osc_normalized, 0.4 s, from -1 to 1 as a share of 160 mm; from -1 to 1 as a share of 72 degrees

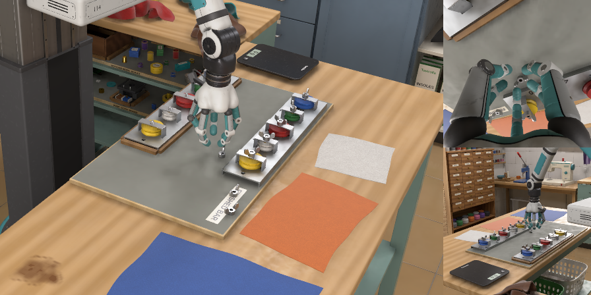R 582 -89 61, 0 0 -100, 95 32 0, 40, tips 0 -28 146, 26 -9 146, 17 22 146, -17 22 146, -26 -8 147. Camera 1429 -1388 997, -45 72 -53, 82 57 7

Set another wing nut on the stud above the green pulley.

[0.133, -0.003, -0.136, -0.001, 0.001, 0.007, 0.63, 0.000, 0.045, -0.001, -0.033, 0.011, 0.000, -0.019, -0.018, 0.000, 0.024, -0.030, 0.001, 0.030, 0.006, 0.000]
